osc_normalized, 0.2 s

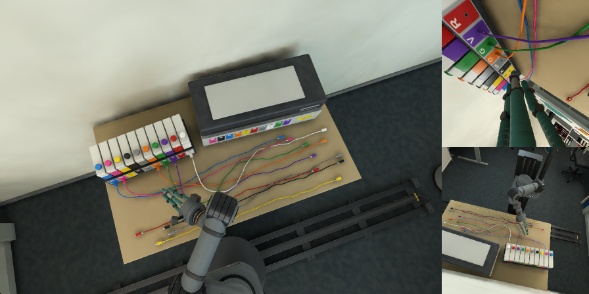R 514 151 99, 72 54 -43, -34 -27 -90, 27. Base. Camera 316 -45 1303, 26 -8 -96, -32 -95 -1

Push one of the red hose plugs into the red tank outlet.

[-0.135, 0.114, -0.018, 0.003, 0.002, 0.214, 0.57, 0.000, 0.000, 0.000]
